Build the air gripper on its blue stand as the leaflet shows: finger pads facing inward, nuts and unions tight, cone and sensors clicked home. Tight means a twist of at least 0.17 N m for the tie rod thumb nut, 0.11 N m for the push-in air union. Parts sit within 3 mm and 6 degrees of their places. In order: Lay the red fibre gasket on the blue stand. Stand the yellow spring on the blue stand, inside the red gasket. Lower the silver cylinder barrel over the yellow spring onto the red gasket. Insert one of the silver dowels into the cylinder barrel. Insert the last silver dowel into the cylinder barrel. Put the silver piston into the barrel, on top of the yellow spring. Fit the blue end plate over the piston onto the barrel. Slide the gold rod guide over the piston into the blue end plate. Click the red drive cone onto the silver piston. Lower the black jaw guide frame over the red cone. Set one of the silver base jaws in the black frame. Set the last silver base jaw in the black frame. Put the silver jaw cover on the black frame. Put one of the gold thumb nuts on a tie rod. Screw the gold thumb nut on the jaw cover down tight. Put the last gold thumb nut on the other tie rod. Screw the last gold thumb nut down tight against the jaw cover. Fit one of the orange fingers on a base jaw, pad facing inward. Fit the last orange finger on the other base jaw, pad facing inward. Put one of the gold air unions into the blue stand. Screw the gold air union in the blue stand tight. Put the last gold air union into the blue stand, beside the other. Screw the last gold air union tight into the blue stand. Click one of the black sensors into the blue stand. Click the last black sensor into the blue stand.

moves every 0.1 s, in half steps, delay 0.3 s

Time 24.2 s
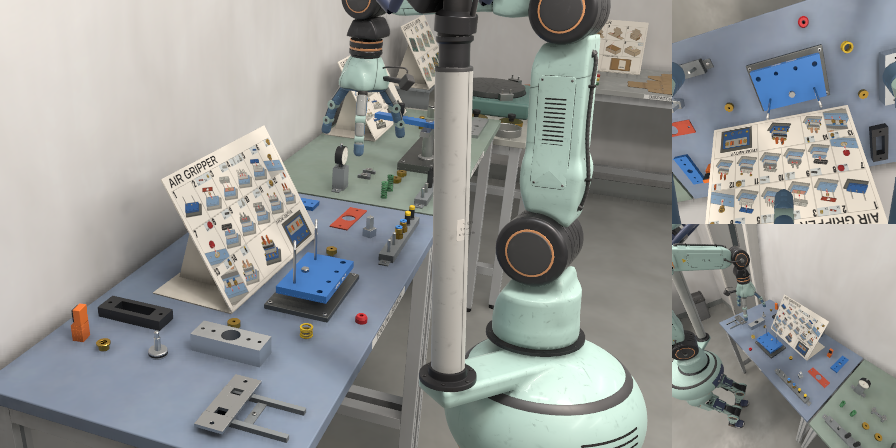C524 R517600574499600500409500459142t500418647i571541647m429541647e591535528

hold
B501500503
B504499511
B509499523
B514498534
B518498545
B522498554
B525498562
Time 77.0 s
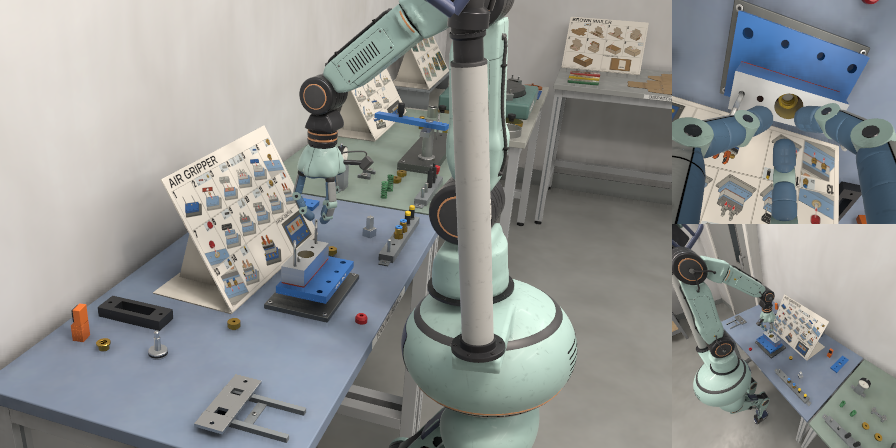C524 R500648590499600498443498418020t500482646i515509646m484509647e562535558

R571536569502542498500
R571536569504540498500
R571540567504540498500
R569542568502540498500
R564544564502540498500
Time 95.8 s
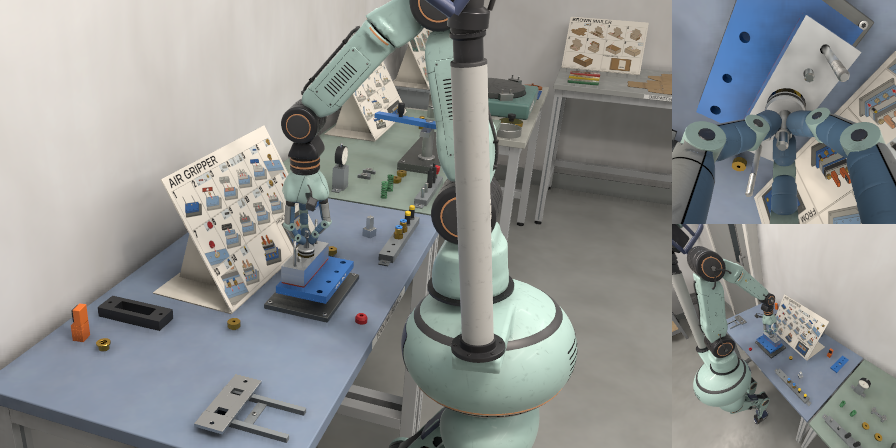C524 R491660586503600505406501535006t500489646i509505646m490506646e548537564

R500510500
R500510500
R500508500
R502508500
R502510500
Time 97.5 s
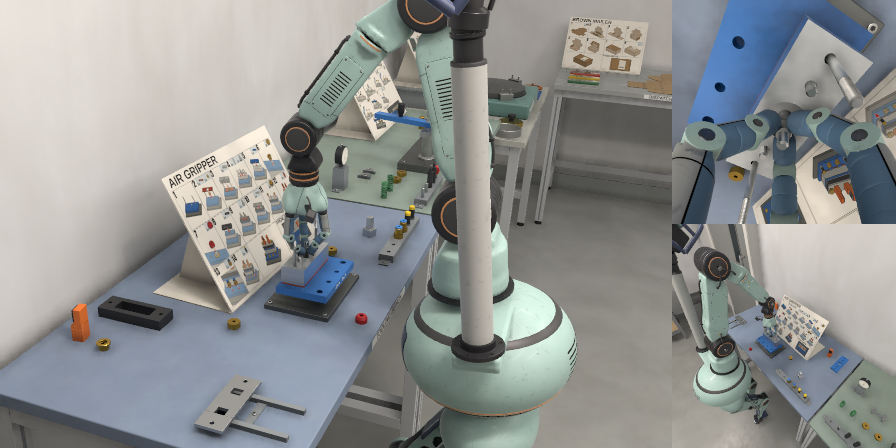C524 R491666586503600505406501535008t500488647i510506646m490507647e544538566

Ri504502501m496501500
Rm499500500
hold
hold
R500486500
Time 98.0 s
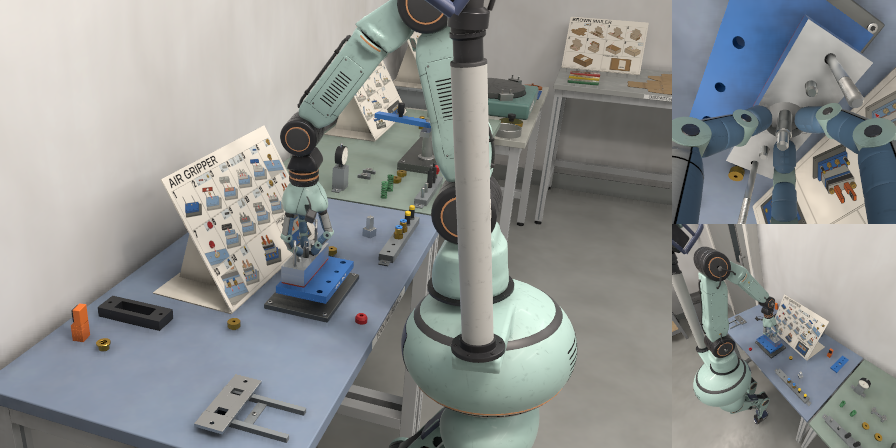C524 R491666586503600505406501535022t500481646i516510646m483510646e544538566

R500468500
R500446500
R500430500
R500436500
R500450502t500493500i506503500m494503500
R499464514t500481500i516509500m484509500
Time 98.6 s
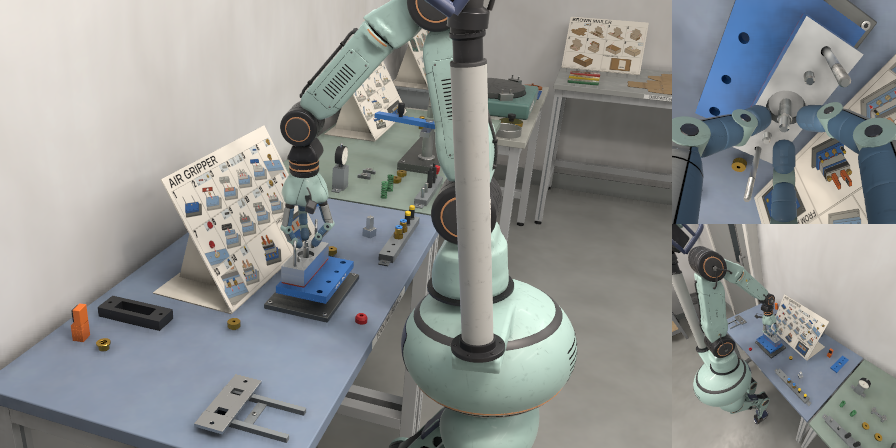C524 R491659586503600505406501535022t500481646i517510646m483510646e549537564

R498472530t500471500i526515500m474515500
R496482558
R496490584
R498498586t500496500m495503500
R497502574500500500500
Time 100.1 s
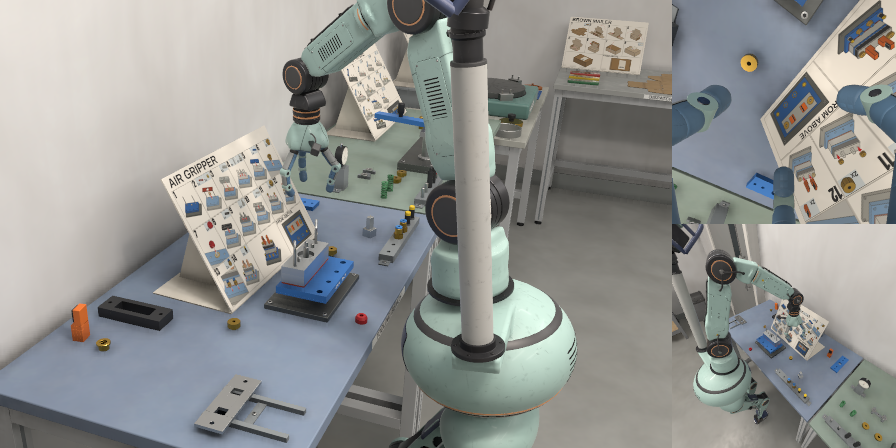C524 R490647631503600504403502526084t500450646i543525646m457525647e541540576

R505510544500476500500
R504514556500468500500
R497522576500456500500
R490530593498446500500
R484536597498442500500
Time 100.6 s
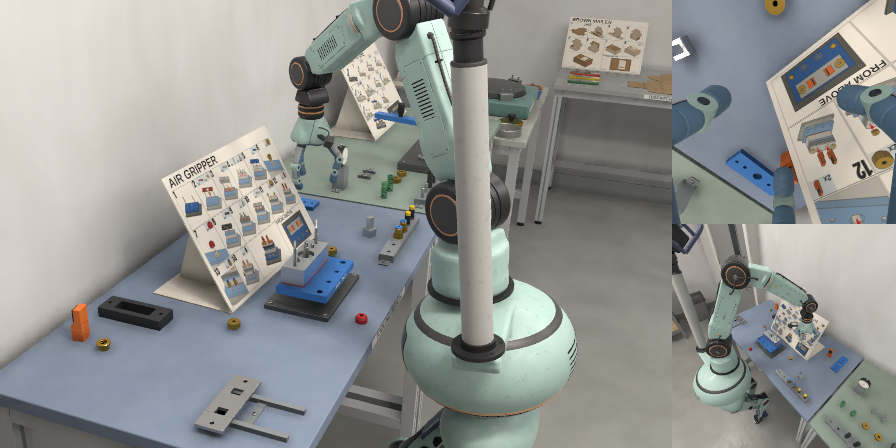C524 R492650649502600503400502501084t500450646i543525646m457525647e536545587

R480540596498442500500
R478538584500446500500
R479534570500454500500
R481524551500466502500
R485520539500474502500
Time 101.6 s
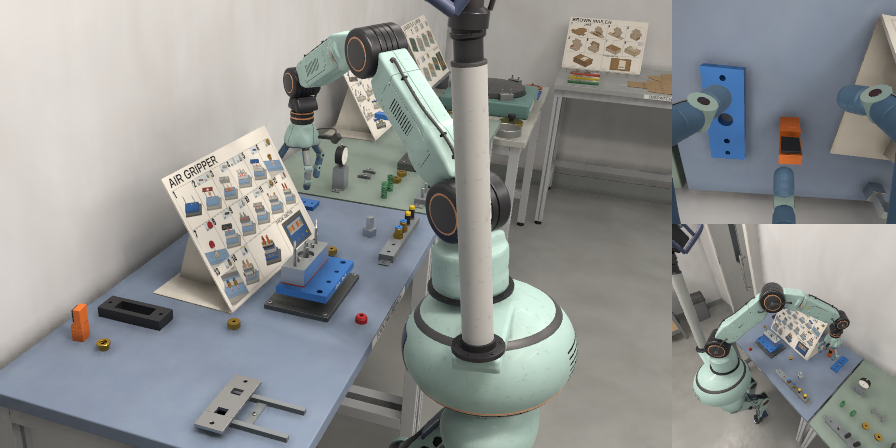C524 R484665688501600500432501426084t500450646i543525646m457525647e524571618

R484560537500476502500
R491542519502488502500
R496524506
R500510500
R500504500
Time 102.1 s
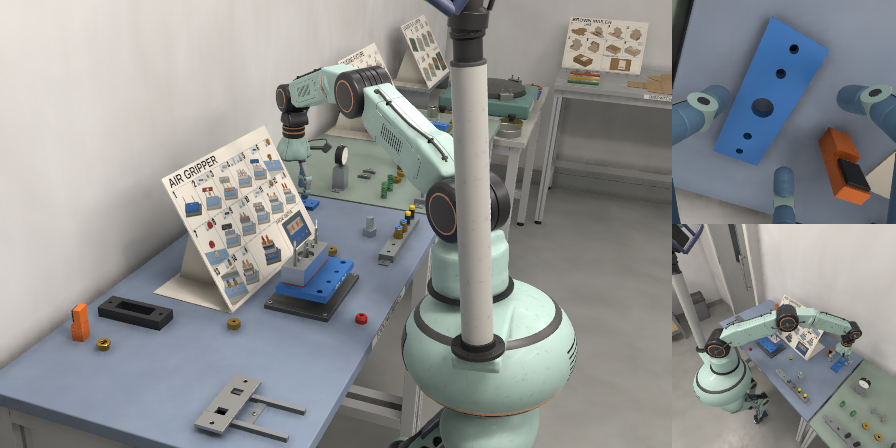C524 R478680704500600499463499407084t500450646i543525646m457525647e520597632

hold
hold
R496508500
R494516502
R494522502
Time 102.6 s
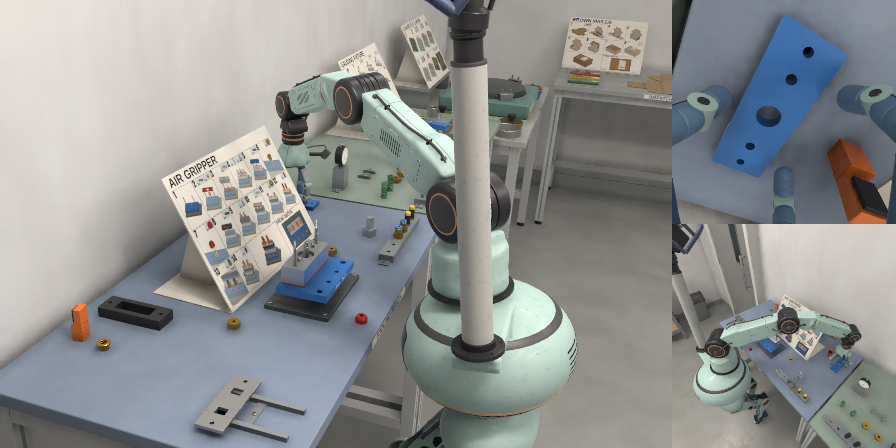C524 R477684705500600500465500406084t500450646i543525646m457525647e519599633

R498520500
R500514500
hold
hold
Rt500505500i496497500m504497500
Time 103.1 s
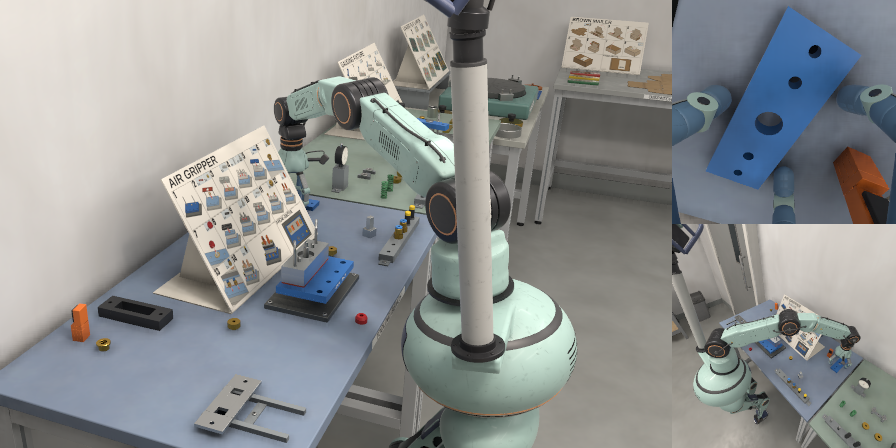C524 R476688705500600500465500406084t500450646i543525646m457525647e519602633

hold
Rt500505500i496497500m504497500
Rt500505500i496498500m504498500
Rt500505500i496498500m504498500
Rt500501500i496498500m504498500
Rt500499500i496498500m504498500
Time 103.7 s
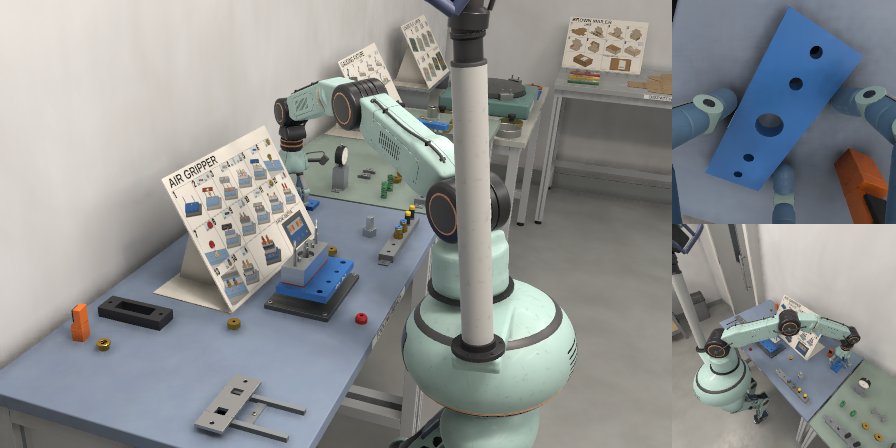C524 R476688705500600500465500406076t500455646i540523646m460523647e519602633

Ri500500501m504497500
Ri501500500m504497500
Rm504497500
Rm505497500
Rt500504499i495497499m504497499
Rt500510498i488493497m510494497
Rt500515497i483490495m515491495
Rt500515497m514490495
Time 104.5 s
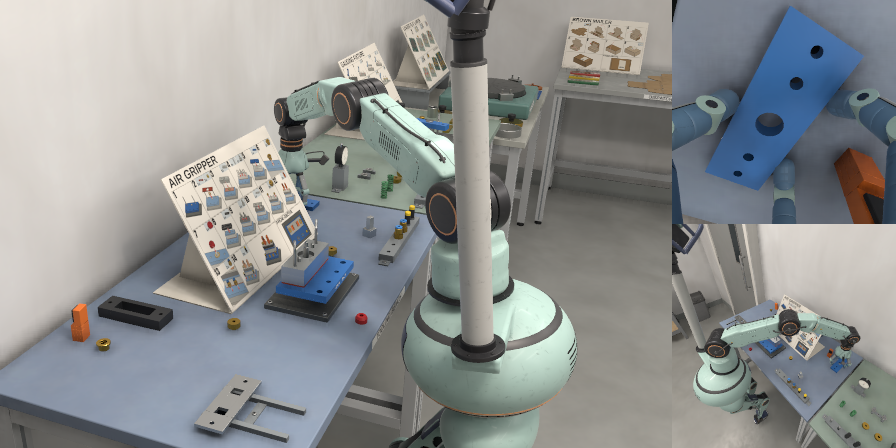C524 R476688705500600500465500406068t500456647i537521647m466520647e519602633

Rt500517496i490490497m511489496
Ri495489498m506488497
Rt500516497
Ri496488498m504487497
R500498500
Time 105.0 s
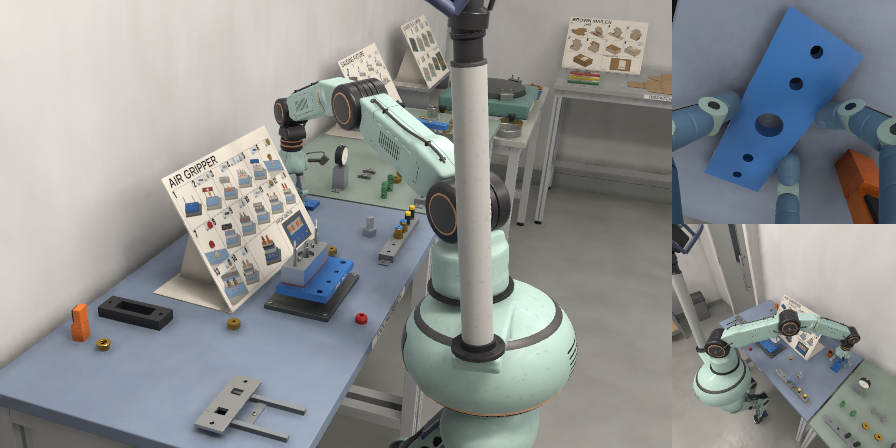C524 R476688705500600500465500406053t500458646i525519644m476518645e519602633

R500492500i497488498m504487497
R502482498
R508466493500506500500i498488498m503487497
R515458487500514500500
R523462480500520500500i499489498m502487498
R526470474498524500500
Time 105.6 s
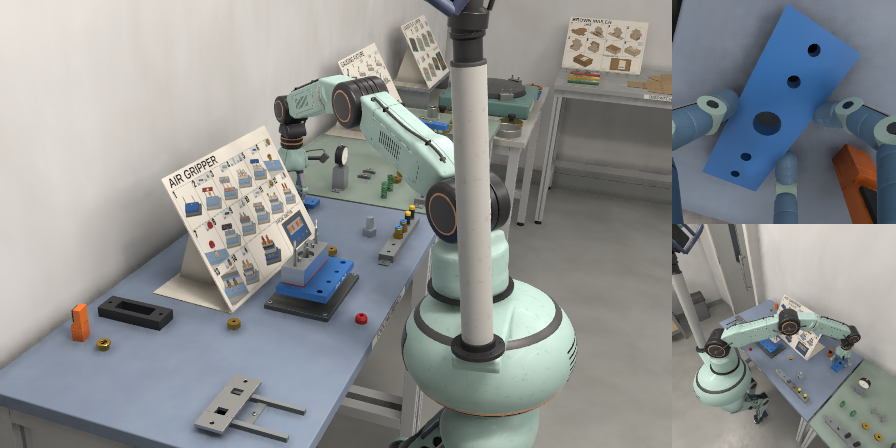C524 R476686705500600500464500407053t500456647i525517645m475517645e519601633

R526476470498526498500i500488498m501488498
R526476468500526498500
R529468450500530500500
R533456430500536500500
R533450424500536498500
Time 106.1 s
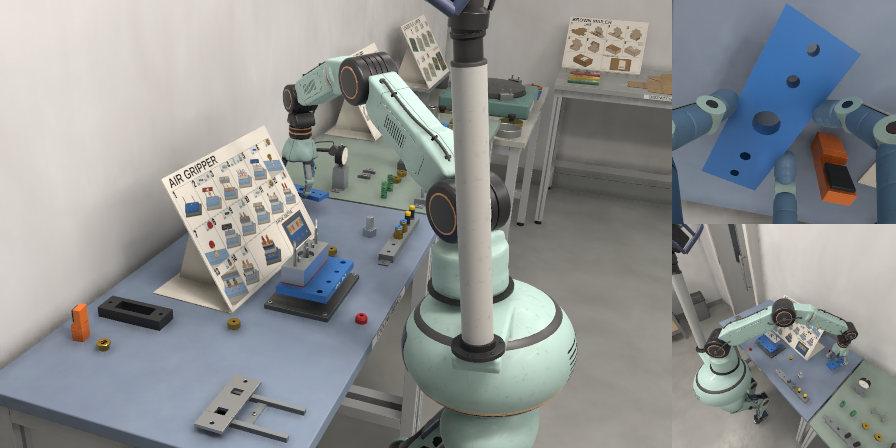C524 R483678699500600500446500416054t500456647i526516645m475516645e522587628

R525454430500530498500
R517466449498520500500
R510476463498512500500
R509476459498514498500
R510470443498520498500
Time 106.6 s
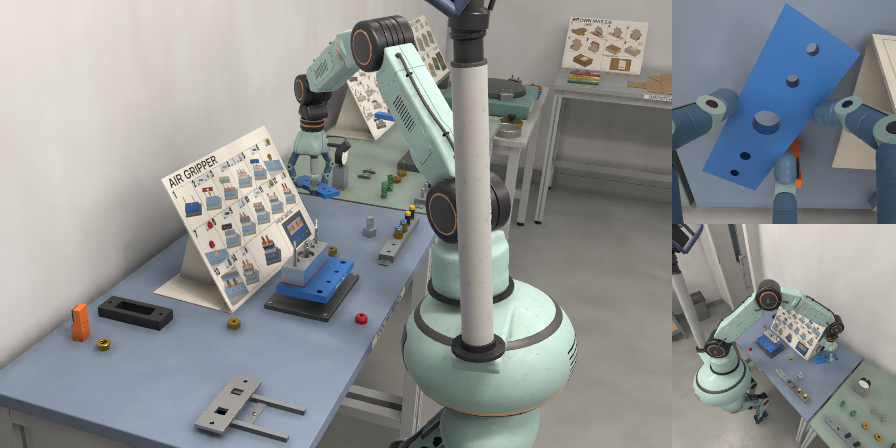C524 R491667681499600501423500436054t500456647i526516645m475516645e527566615

R509464423500526500500
R508462407500530500500
R505464399498532498500
R501466398498534498500
R499470398498534500500
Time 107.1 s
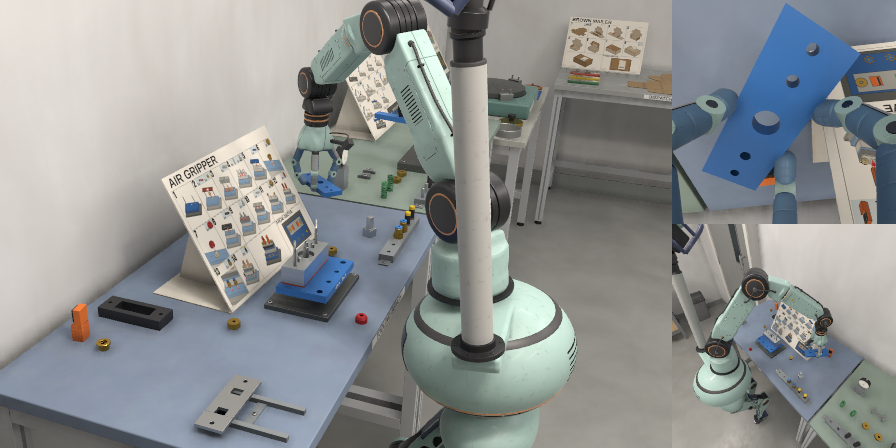C524 R493659665499600501413499451054t500456647i526516645m475516645e531555603

R497474396498532500500
R493478400498530498500
R492482408498528498500
R491486430498522500500
R495490450498516500500
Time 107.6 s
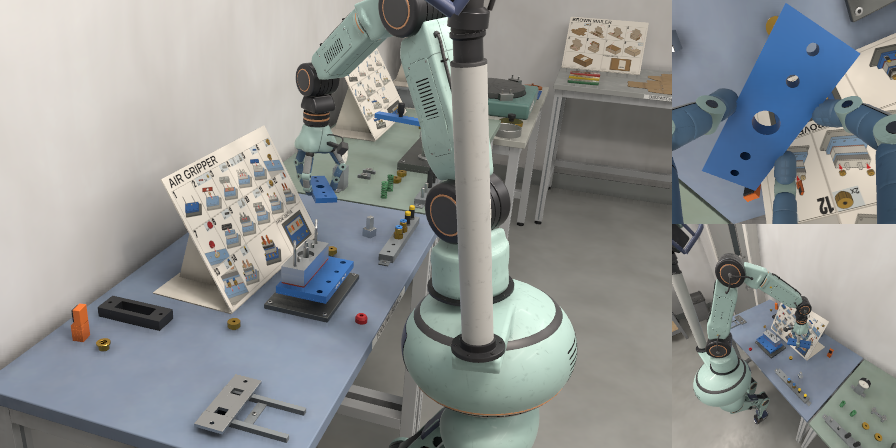C524 R493651637499600501402499480054t500456647i526516645m475516645e539543582

R495490450498516500500
R492490438500520500500
R491488418500524500500
R489486402498530500500
R489488395498532500500
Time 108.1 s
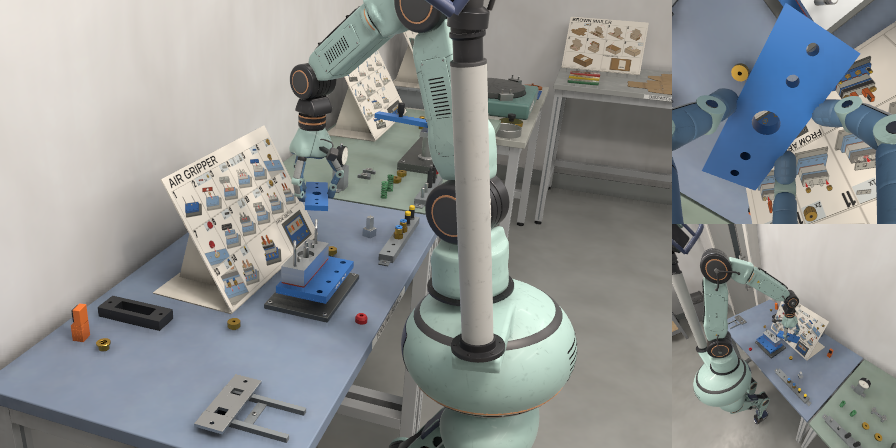C524 R492648620499600500400499500054t500456647i526516645m475516645e545539571

R489494398498532500500
R490502416498526500500t500519495i501489498m502488497
R492510436498520500500
R496514464
R499516488
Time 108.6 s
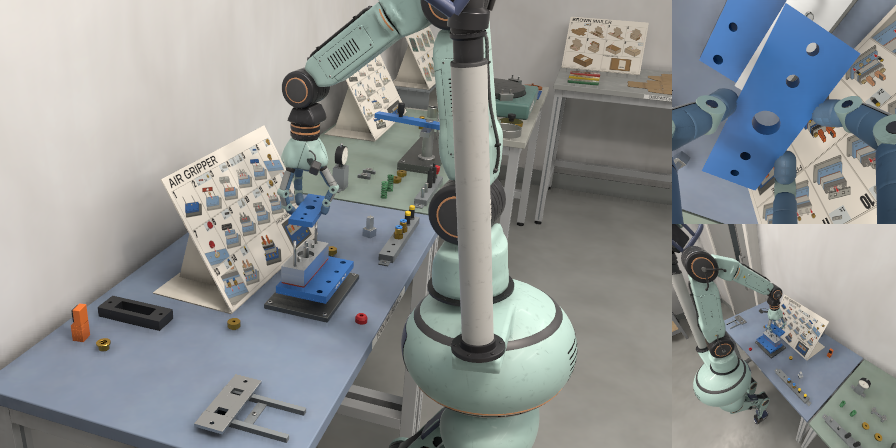C524 R489646594499600501404499528054t500456647i526516645m475516645e554536563

R500512498498500500500
hold
R500500500
R500500500
hold
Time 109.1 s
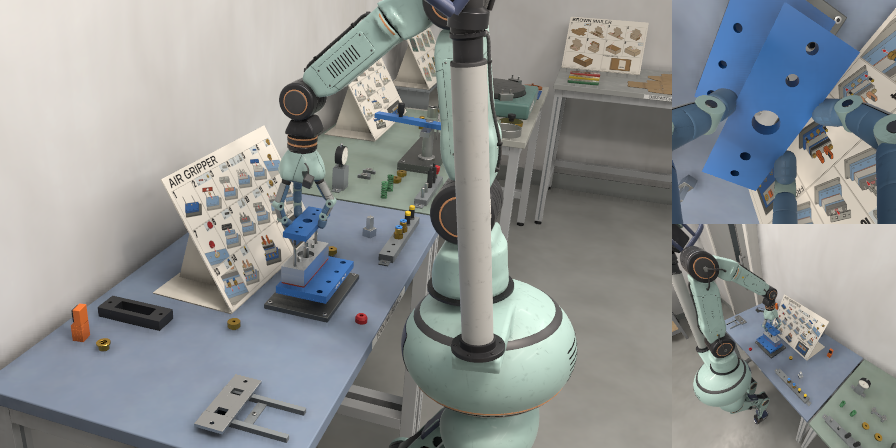C524 R488650587499600500406499534054t500455647i526516645m475516645e554536562

hold
R500500500
R498504502498502498500
R498508502
R498508500
R500506500
R500504500
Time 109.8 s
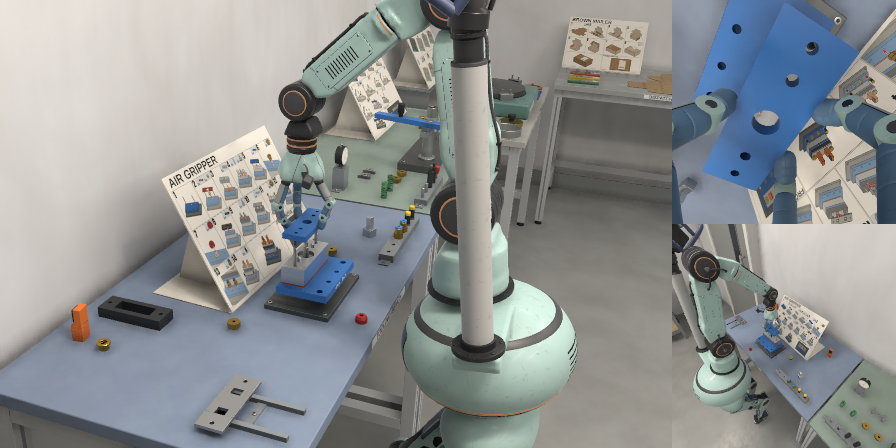C524 R488651587499600499406500535054t500455647i526516645m475516645e553536563

R500506500
hold
hold
hold
R500510500
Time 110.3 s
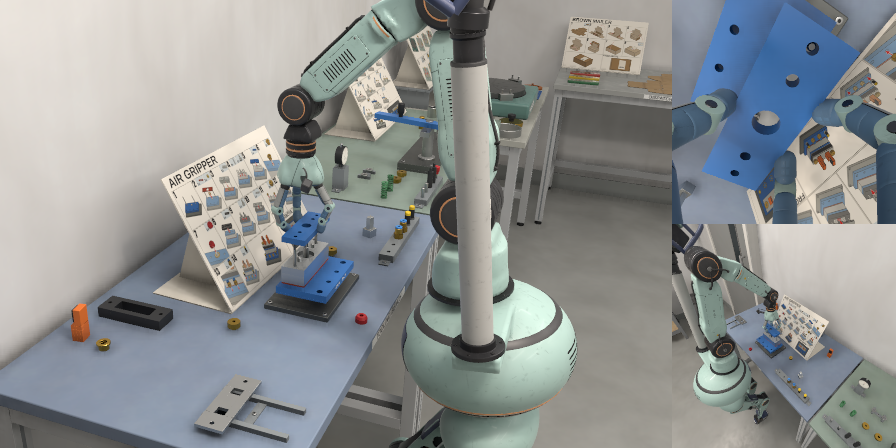C524 R488653587499600499406500535054t500455647i526516645m475516645e551536564

R500520500
R500524500500500498500
R500522500
R502512500
R502504500
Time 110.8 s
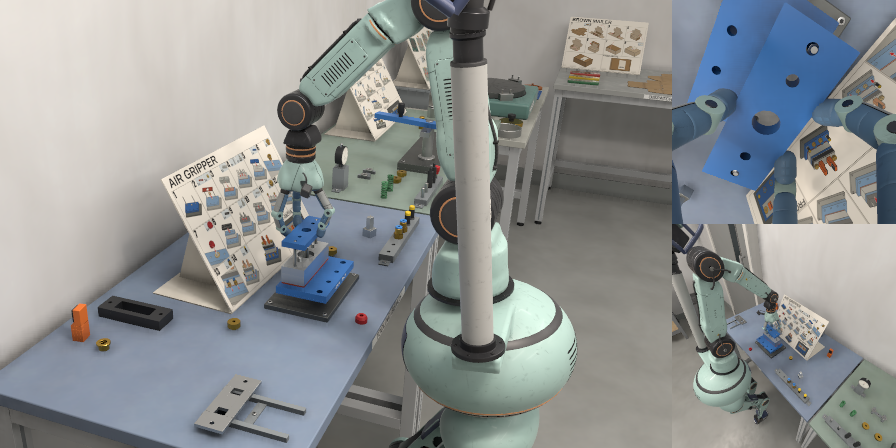C524 R488656587500600499406500535054t500455647i526516645m475516645e549537564

hold
hold
R500496500
R500494500
R500496502
R500498504
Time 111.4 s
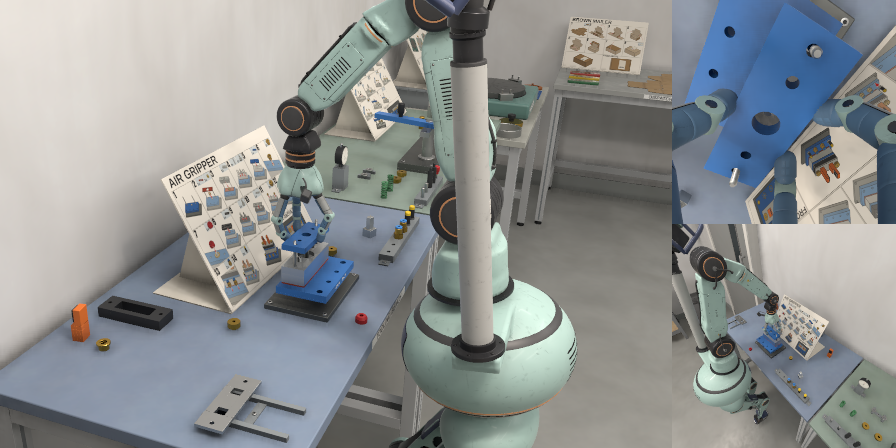C524 R488658587500600499406500535054t500456647i526516645m475516645e547537565

R498498500
R496498494
R502500496
R508500497
R504500500
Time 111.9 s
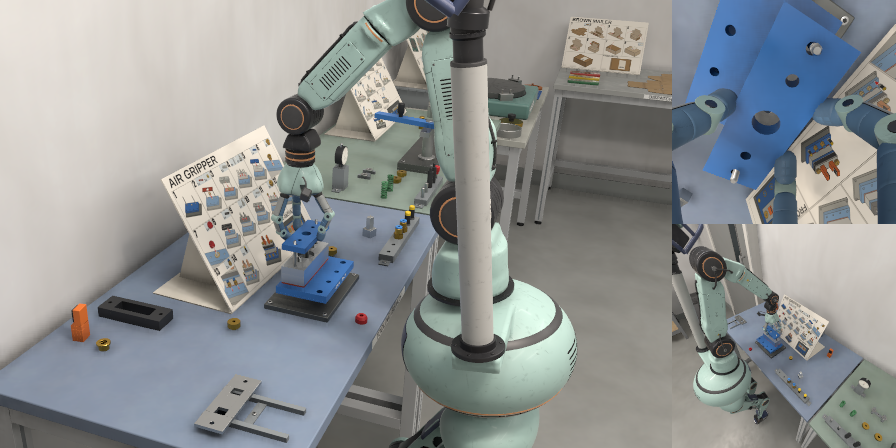C524 R488657588500600499406500535054t500455647i527516645m475516645e548537565

R500500502
R500502502
R500504500
hold
hold
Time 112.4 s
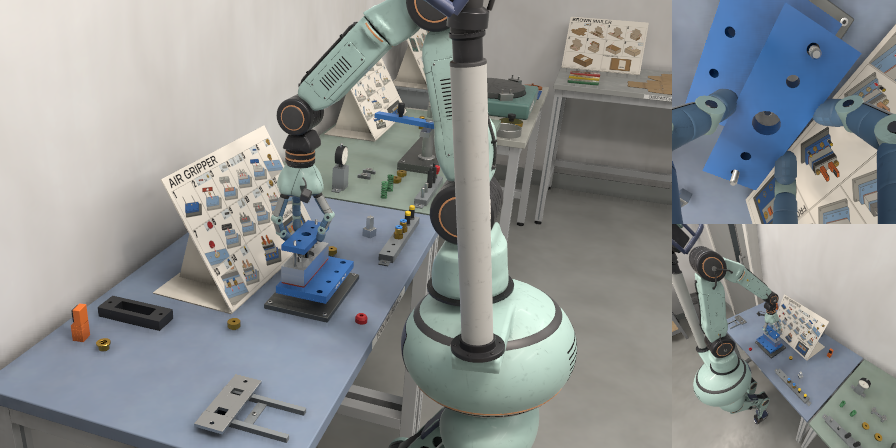C524 R488658587500600499406500535054t500456646i527516645m475516645e548537565

hold
R502510500
R502520500
R502524500
R502522500
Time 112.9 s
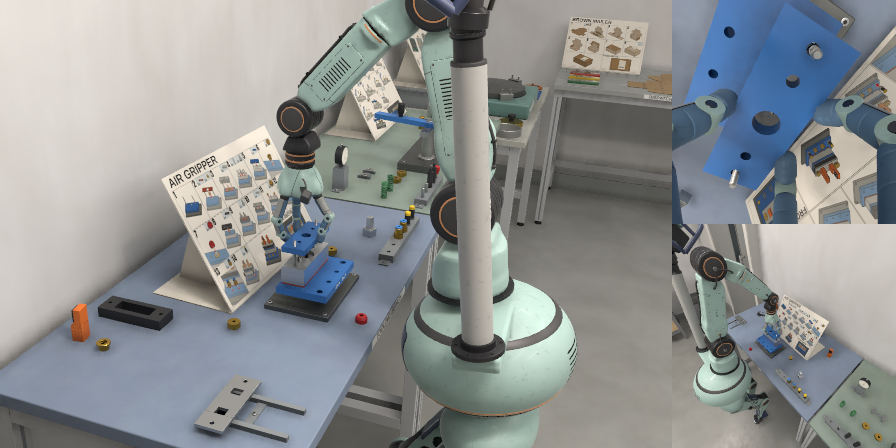C524 R488659587500600499406500535054t500456646i527516645m475516645e547537565

R502518500
R502516500
R502512500
R502510500
hold
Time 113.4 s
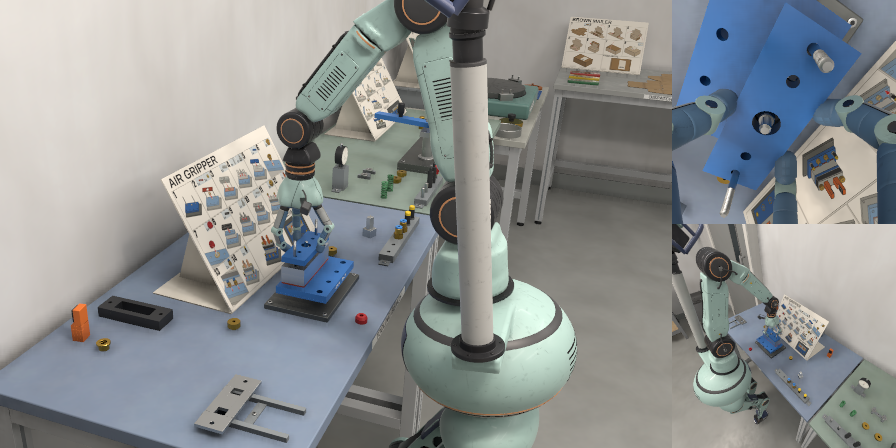C524 R488665587500600499406500535054t500456646i526516645m475516645e543539567

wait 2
R502500498t500510498i499496499m501496499
Rt500499500i499500500m501500500
Rt500498500i502501500m498501500
Rt500496500i505501500m496501500
Rt500493500i513505501m486505501
Rt500495500i515506501m483506501
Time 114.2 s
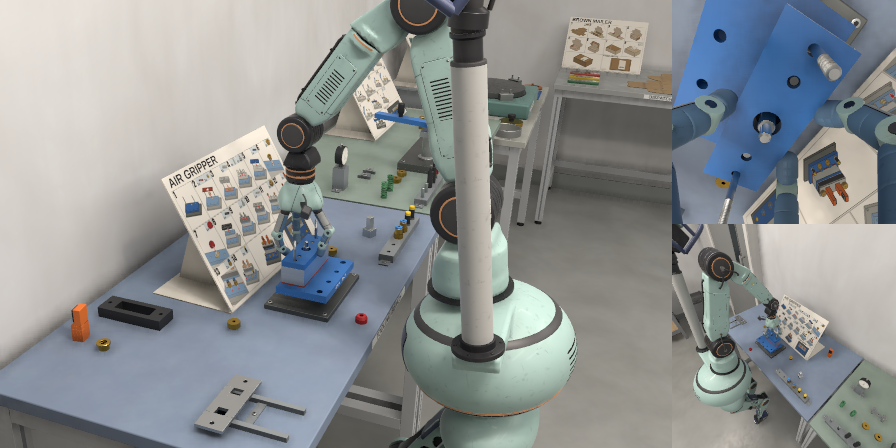C524 R488666587500600499406500535056t500455646i526518645m475518645e541539567

Rt500501500i512505501m486505501
Rt500504500i505502500m495502500
Ri501500500
Ri499500500m501500500
hold
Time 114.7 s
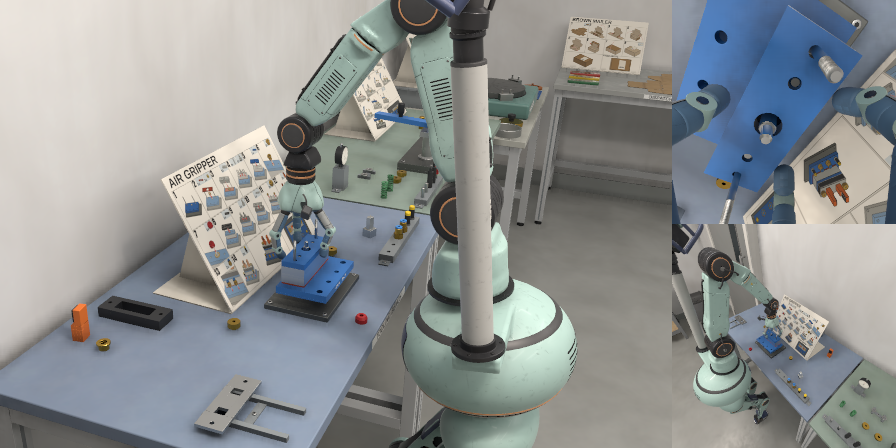C524 R488666587500600499406500535081t500450646i541524646m458524646e541539567

hold
R500486500
R500470500
R500452500
R500442500t500506500i495497500m505497500
R498450500t500512500i490494500m510494500
R496462498t500512500i490494500m510494500
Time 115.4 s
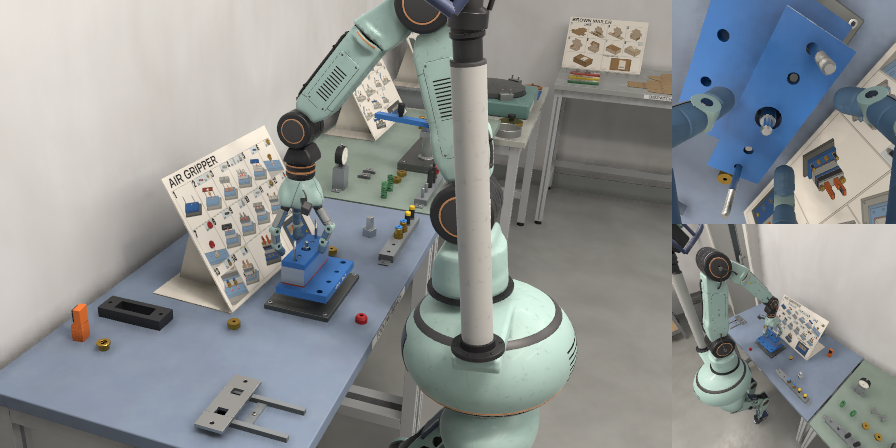C524 R488663587500600499406500535079t500453646i541524646m459524646e544538566

R481456489t500512500i490494500m510494500
R464446478t500511500i490494500m510494500
R441454462t500504499i495497499m504497499
R422472449500500500500t500514495i483490493m517490493
R412490442t500503499i496498499m504498499
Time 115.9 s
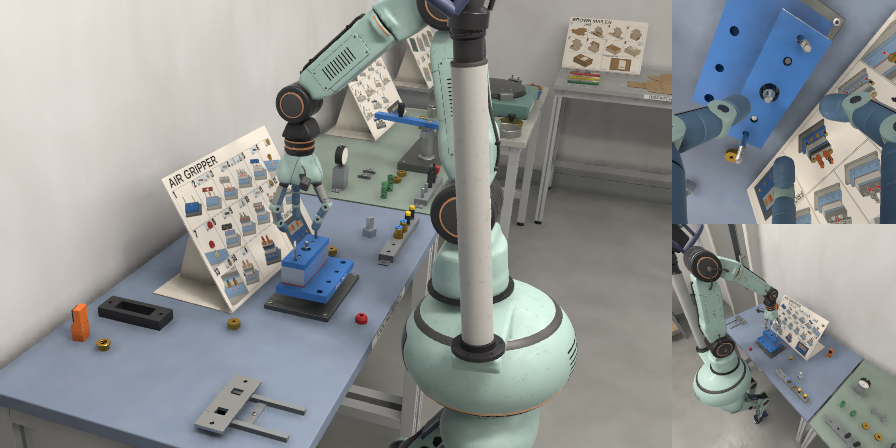C524 R486650586500600499406500535054t500466647i531518646m469518646e552536563

R412500440t500512496i485491494m515492494
R410504440t500495502i505503503m495503503
R412506442t500495503m494503504
R410508440i509505504
R410508440500500502500
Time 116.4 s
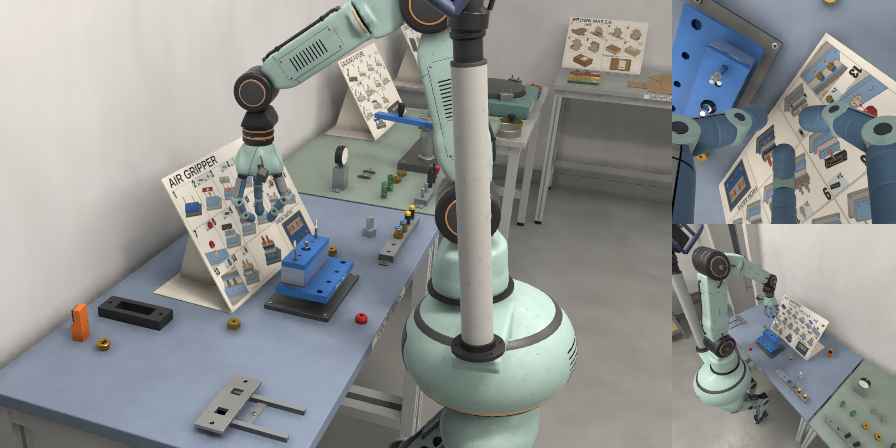C524 R466643573500600500406501535024t500479644i517510643m483510643e541539564

R412508442t500499500
R412508440
R412508440
R410508440
R410508442
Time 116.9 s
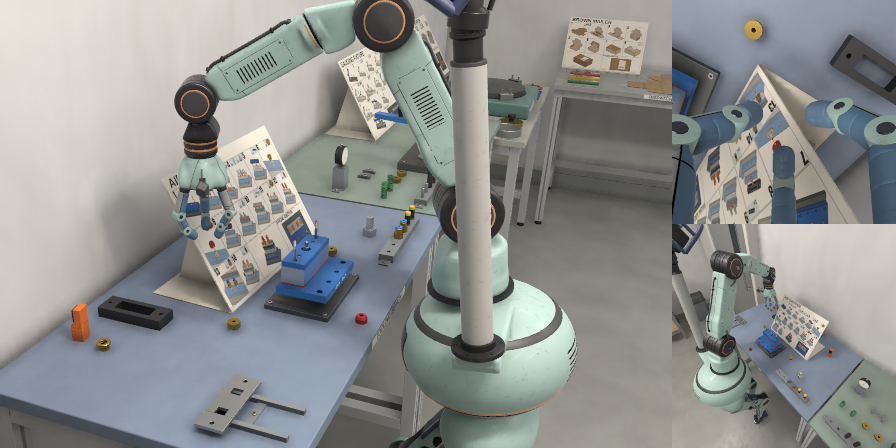C524 R442644557501600500406500535036t500474647i523513646m478513647e521547561

R410512442
R414528444
R422546447
R435566456
R448584465
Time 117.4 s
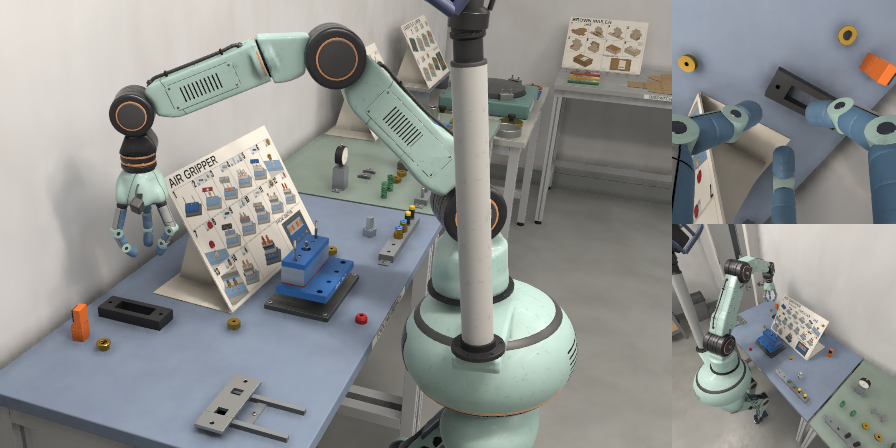C524 R418646540501600500406500535037t500473646i523513646m477513647e500563553

R462596476500500502500
R475602486
R487594493
R494578496
R498552500
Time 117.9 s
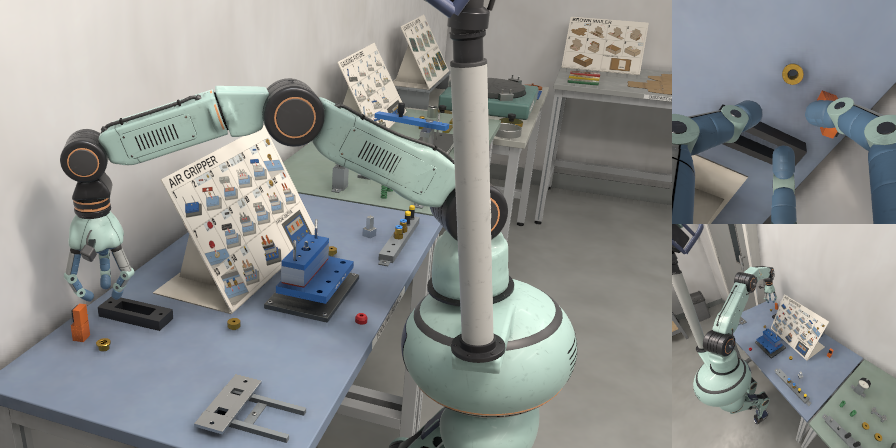C524 R402664529501600500406501535037t500473646i523513646m477513647e485585546

R500530500
R500512500
hold
hold
R504508498
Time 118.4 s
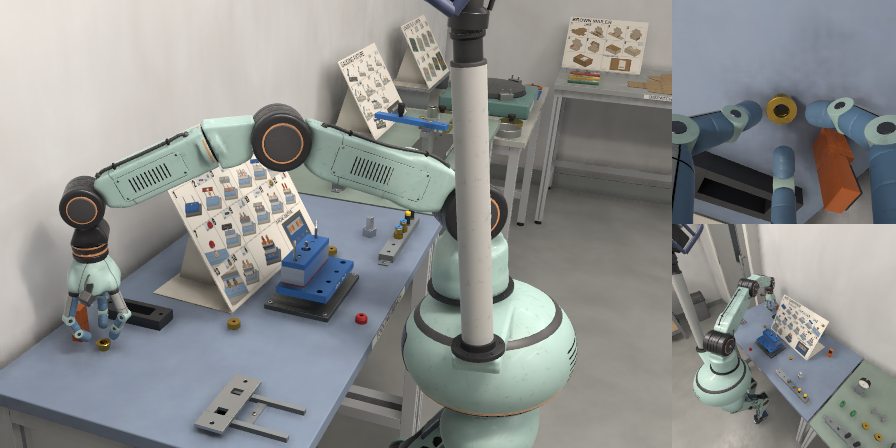C524 R400682528500600500406500535037t500473646i523513646m477513647e481594545

R506516496
R504522496
R502520498
R500512500
R500504500
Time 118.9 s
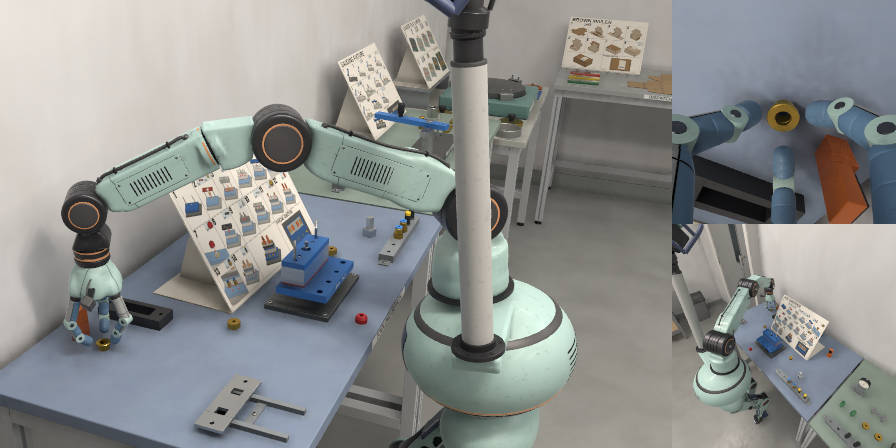C524 R400684528500600500406500535037t500473646i523513646m477513647e481594545

hold
Rt500505500i496498500m505497500
hold
Rt500505500i496498500m505497500
Rt500505500i496498500m505497499
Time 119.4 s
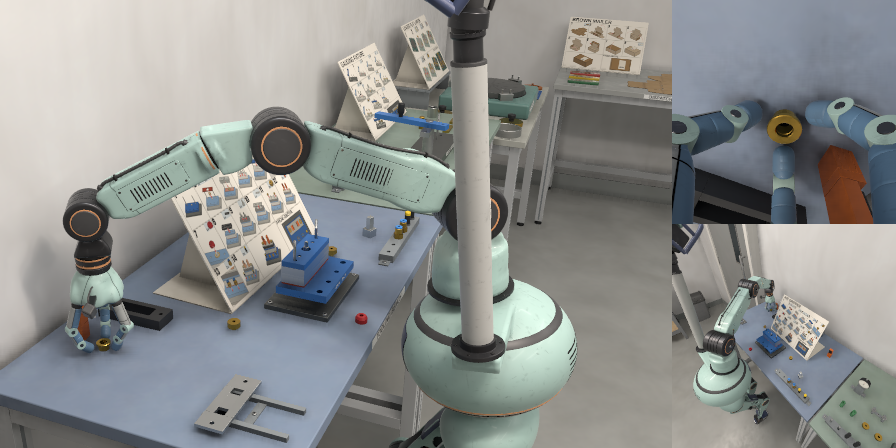C524 R400687527500600500406500535036t500474646i523513646m477513647e480596545

Rt500505500i496498500m505497500
Rt500505500i496498500m505497500
Rt500502499i497498499m503498498
Rt500505497i493496496m507496495
Rt500507496i490494495m510494494
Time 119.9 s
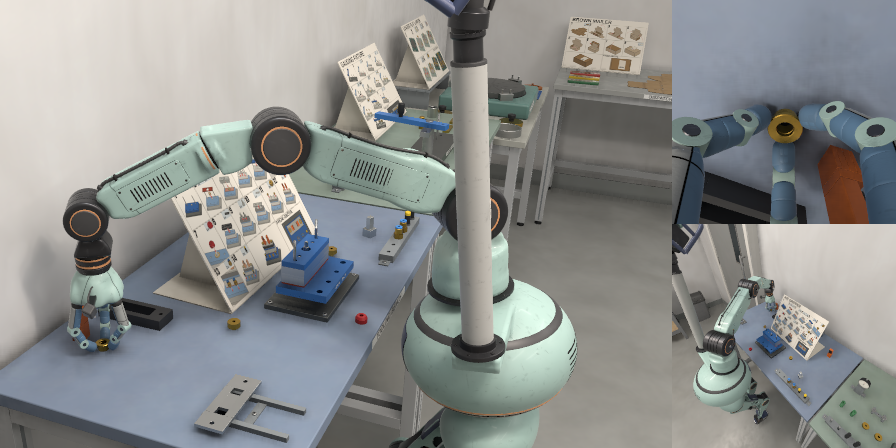C524 R400687527500600500406500535023t500481647i518511647m484509647e480596545

Rm509495495
Ri491495496
hold
hold
R500492500
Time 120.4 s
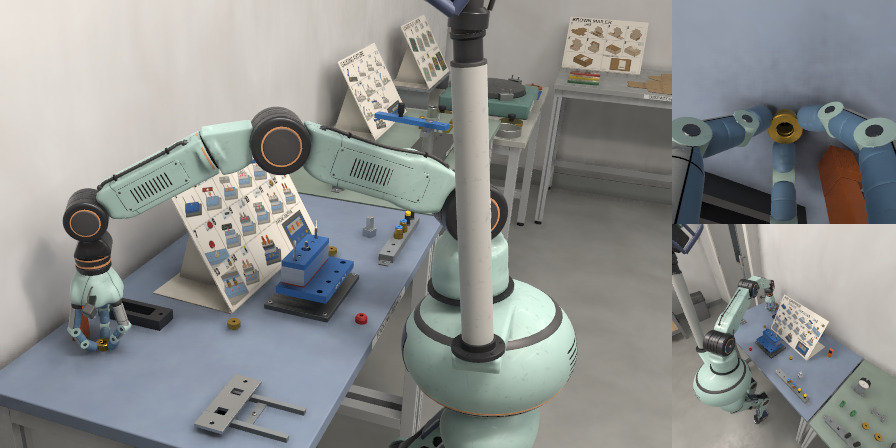C524 R400687527500600500406500535021t500482646i517510646m485509646e480596545

R500482500
R502466502
R508452505
R523436515500498498500
R542426527
R559430540498500498500
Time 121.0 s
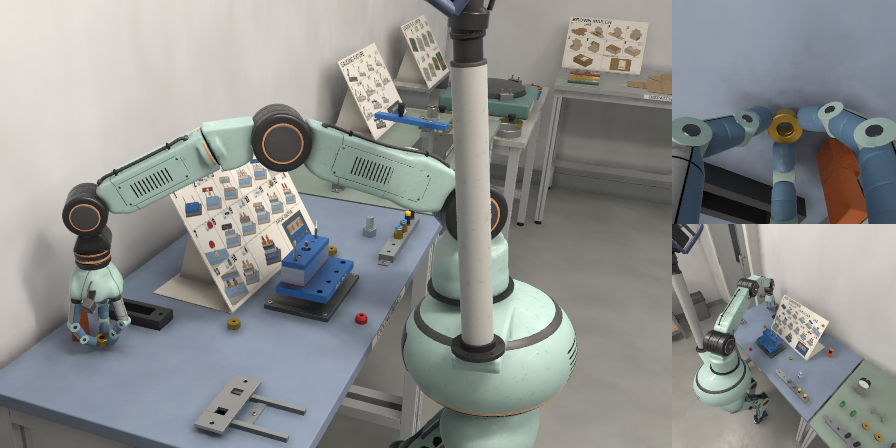C524 R401683527500600500406500535021t500482646i517510646m485509646e481593545

R571444547498502496500
R580458553
R584466555498500496500
R584470557498500494500
R586472558
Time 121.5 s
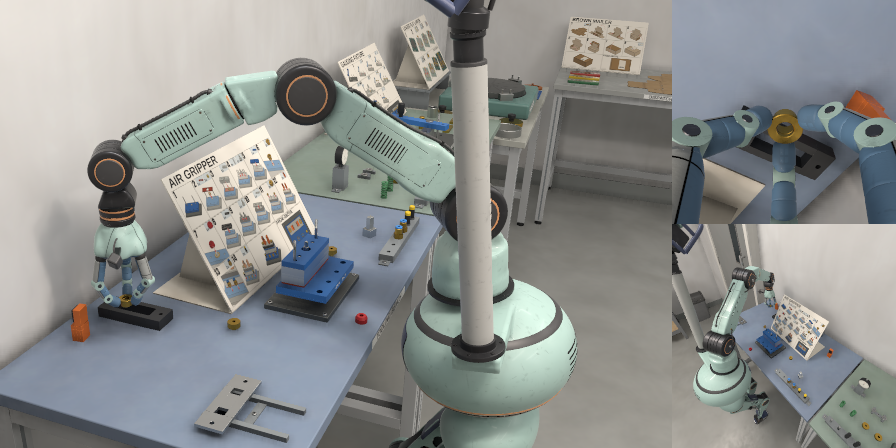C524 R413666536501600499406501535021t500482646i517510646m485509646e492573551

R584474557500500496500
R586474556498500496500
R586474556498500494500
R584474557i491494495m507495496
R584474557500500494500
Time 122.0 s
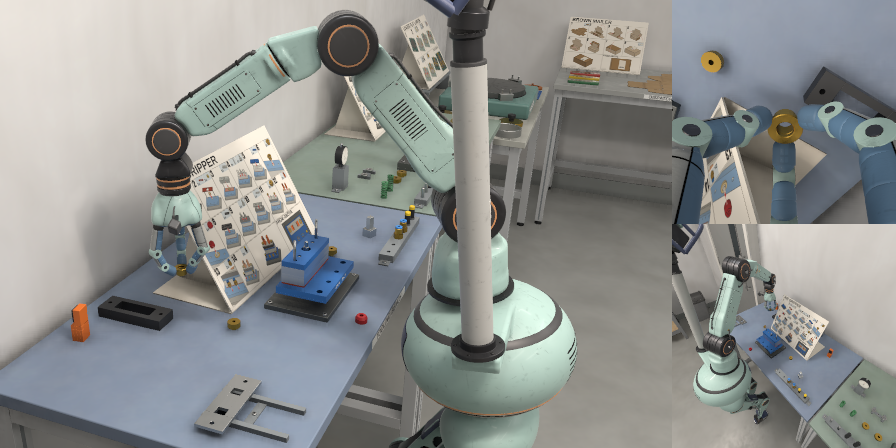C524 R436658551503600497406504535021t500482646i517510646m485509646e510554559

R586474556
R586474558498500496500
R586474558498500496500
R586476558498500494500
R586482556i492496496
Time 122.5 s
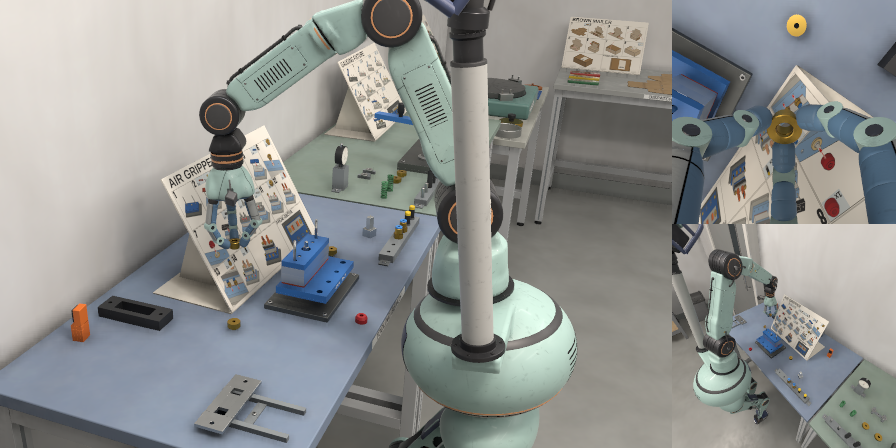C524 R459651566506600496406507534021t500481646i517509646m485509646e529543564

R584498557500500496500
R576514551500500496500
R555532538500500496500
R532542522
R513536509
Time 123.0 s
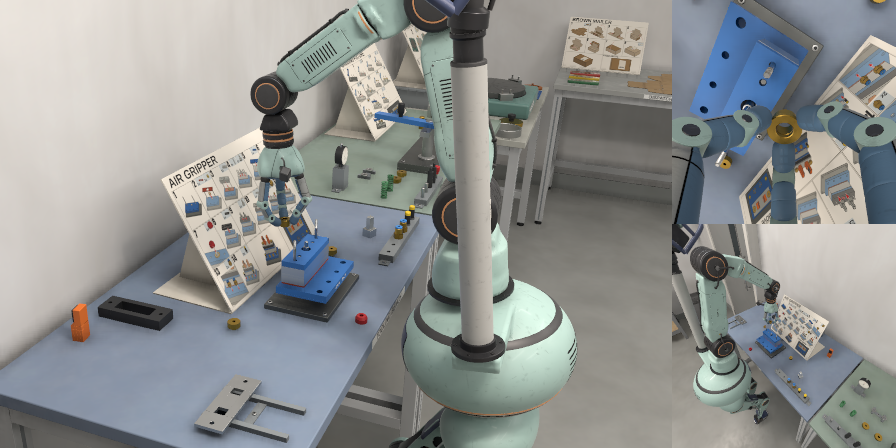C524 R483647581508599493406510534021t500481646i517509646m485509646e547537565

R502524502
R500512500t500506497i493497497m506495497
R500506500t500505498i494498498m504496498
hold
Rm505497498
